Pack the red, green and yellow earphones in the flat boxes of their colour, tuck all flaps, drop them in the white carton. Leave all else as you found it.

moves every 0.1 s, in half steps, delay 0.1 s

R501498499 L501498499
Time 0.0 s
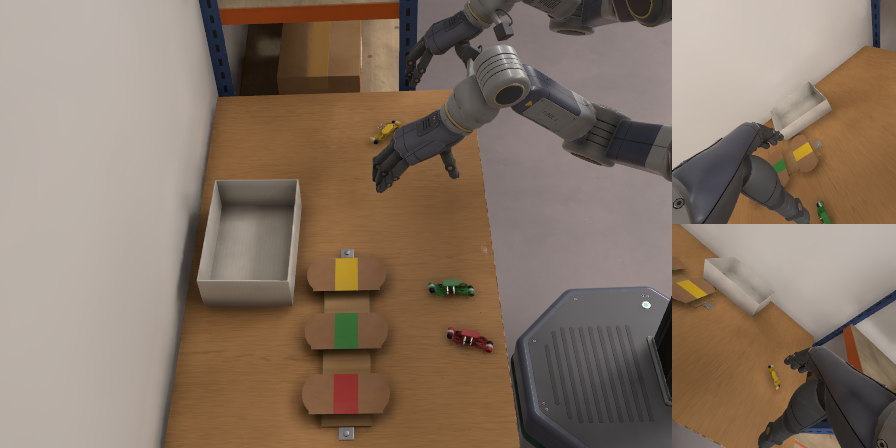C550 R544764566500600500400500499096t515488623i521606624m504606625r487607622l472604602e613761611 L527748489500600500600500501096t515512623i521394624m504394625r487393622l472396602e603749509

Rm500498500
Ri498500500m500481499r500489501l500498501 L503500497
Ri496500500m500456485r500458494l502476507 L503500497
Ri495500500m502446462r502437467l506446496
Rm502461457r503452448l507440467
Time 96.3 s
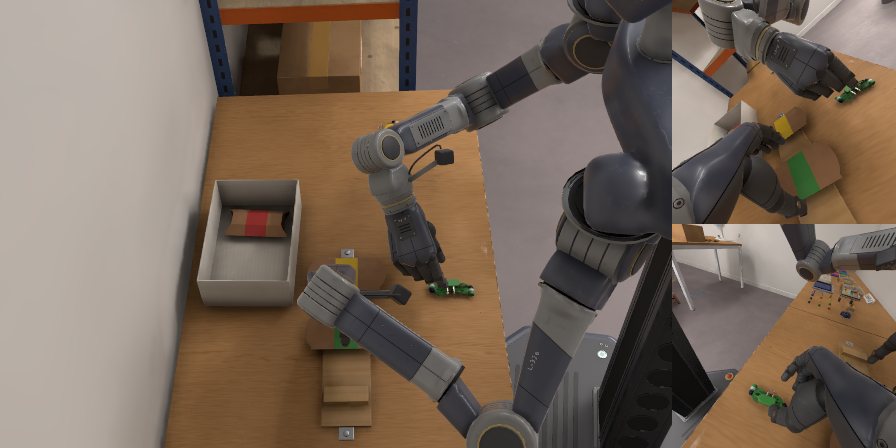C550 R537793474542591502503500400023t515520625i515573626m507544575r490540566l479539559e560769555 L496790452500600500500500400085t515503625i521404625m504404625r487404622l472402606e550761380

hold
hold
R503524497500498500500 L503522500
R504546496 L501544499501502499500
R504548496497498500500 L501546499e513512505
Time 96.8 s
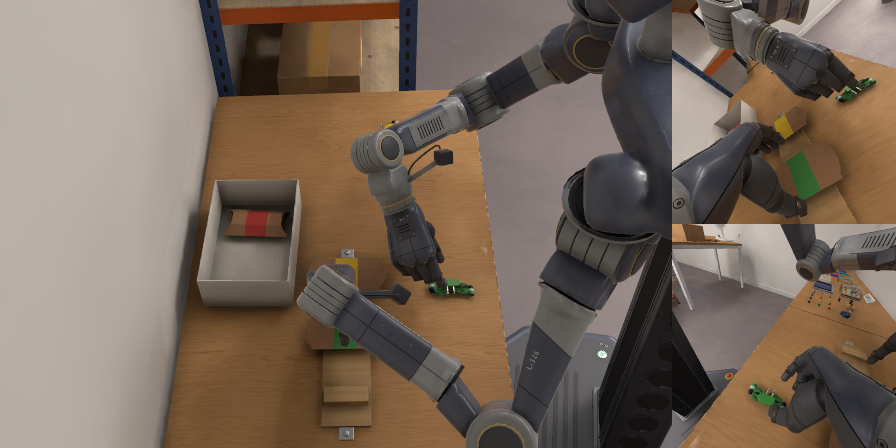C550 R537794474542591502504500400023t515520625i515573626m507544575r490540566l479539559e561770555 L496792452499600500500500400085t515503625i521404625m504404625r487404622l472402606e551762380

R504538499 L503536500
R503532500500500500500 L503528500
R501526501 L503524500
R501514501 L501514501
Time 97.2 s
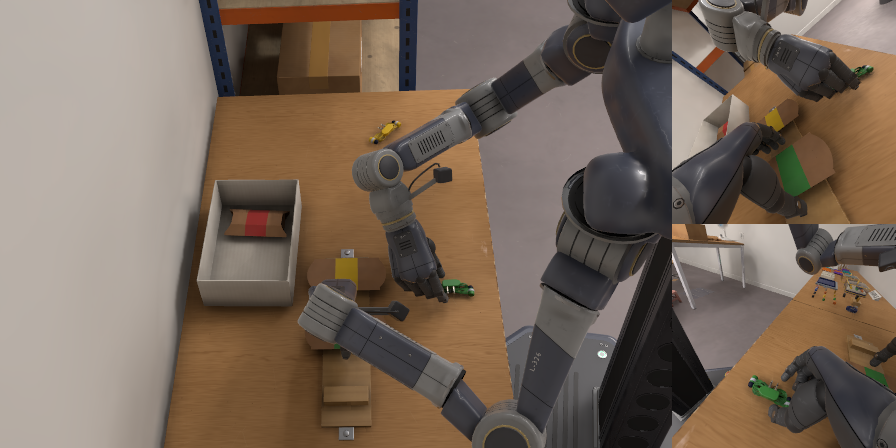C550 R538804474543590502505499400023t515520625i515573626m507544575r490540566l479539559e564772553 L496801452500600501499501400085t515503625i521404625m504404625r487404622l472402606e553764381

hold
hold
Rt499499500
Rt499505500i500495500 Lt500497500i500505500m500504500r500503500l501503501
Rt499512500i500488500 Lt500489500i500513500m500512500r500511500l501510503
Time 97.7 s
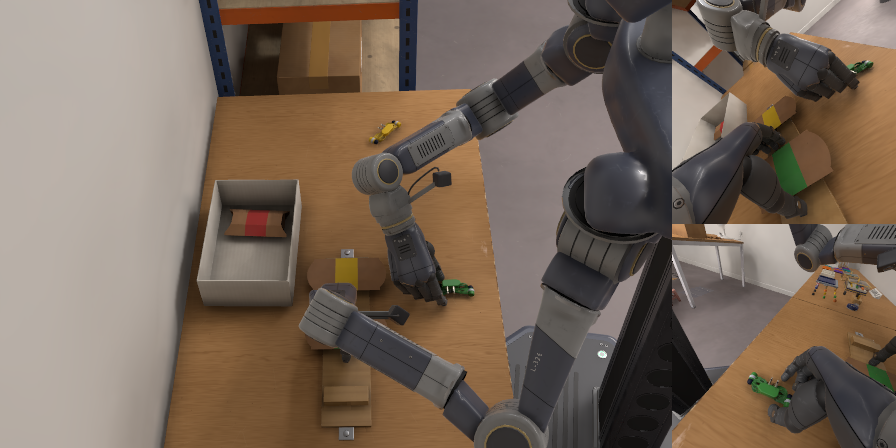C550 R538805474542591502505500400023t516520624i515573626m507544575r490540566l479539559e564773553 L496803452500600501499501400084t515503625i521404625m504404625r487404622l472402606e554765382

Ri500487500 Lt500489500i500513500m500512500r500511500
R503504500t499504499i500497499 Lt500490500i500513500m500512500r500511500l500510502
Rt499508498i501491497m500500498r500500499l500500499 Lt500503500i500499500m500512500r500499500l500514501
Rt500515496i502484495m500500497r500500497l500500498 Lt500501500i500501500r501500500l500504501
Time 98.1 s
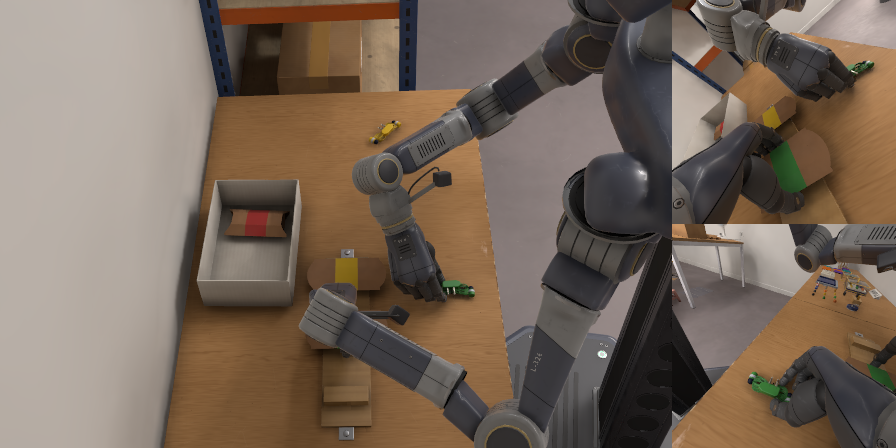C550 R538805474542591502505499400012t516528624i515565625m507544575r490540566l479539559e564773553 L496803452500600501499501400061t516495625i521418625m504419626r487416622l473415609e554765382

Rt500519494i503482494m500500497l501500497 Lt500492500i500502500m500498499r501501500l500499500
Rm500500497r500500497 Lt500484500i500508500m500497499r500502500l500498499
R504500502m500500497r500500497l501501497 L503496500t500481499i500510500m500500499r500502500l500499500
R503488500m500500497r500500497 L503486500r500503499l500501500
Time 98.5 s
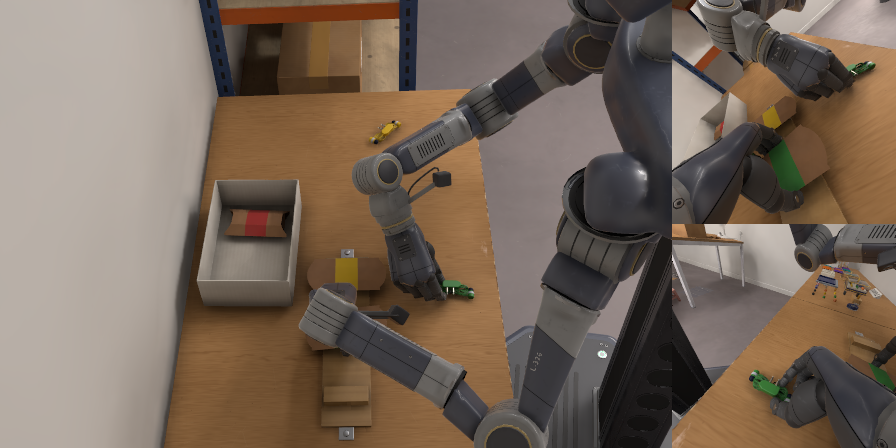C550 R537805474542591502505500400009t517529624i515562625m507544571r490540562l479539556e564773553 L496803452500600501499501400058t515492625i521417625m504421625r488415622l472418609e554765382

R504470502i503483494m500500497r500500497l500500498 L503470500t501482498i500513499m500504500l500502500
R501448510500506500500t500512497i502488497m500500497r500501497l500500498e489488515 L507454505501504501500t501482498i500514499m500504500r500504500
R498434521501514501500t499507498i501493498m500500497l500500498 L515446511503512503500t501486498i499513498m500507500r500503500l500504500
R494428549503530503500m500500497r500501498l500501498 L533448521507528507500t501486498m500506499
